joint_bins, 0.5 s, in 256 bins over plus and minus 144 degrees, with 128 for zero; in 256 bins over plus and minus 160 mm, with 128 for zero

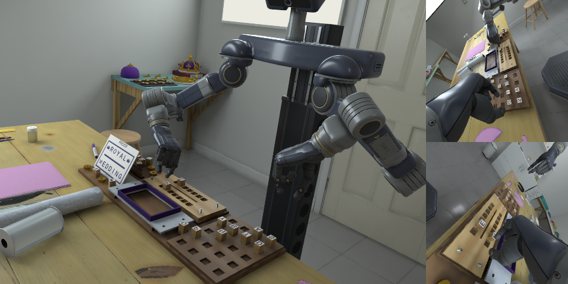R joints 52 56 -78 101 80 -72 -58, 455 -96 75, 25 3 -97, -6 100 2, 13, tips 15 27 124, 15 67 126, 7 43 68, -10 41 61, -22 40 54. L joints 74 67 -57 91 99 -103 -55, 415 331 185, 0 0 -100, -31 95 0, 13, tips 15 -27 124, 15 -66 125, 6 -43 74, -10 -40 66, -22 -39 60. Torso joints 487. Base. Camera 1062 742 530, -66 -69 -32, -74 66 10

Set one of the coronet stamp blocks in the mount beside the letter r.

135 133 130 117 143 111 105 34 128 128 128 128 128 128 128 128 130 128 128 130 128 128 130 128 128 128 128 128 128 128 34 128 128 128 128 128 128 128 128 128 128 128 128 128 128 128 129 128 128 128
